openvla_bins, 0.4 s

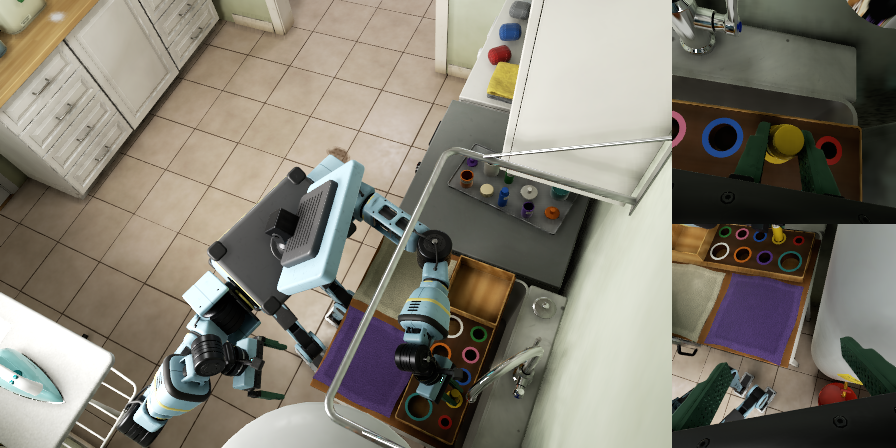R -139 364 1302, 70 35 63, 0 88 -48, 110. L 318 459 1412, 61 61 50, -50 79 -35, 29. Base. Camera 1596, -16 -47 -87

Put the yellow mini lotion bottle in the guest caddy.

128 128 128 128 128 128 255 129 133 137 128 128 128 59 128 128 128
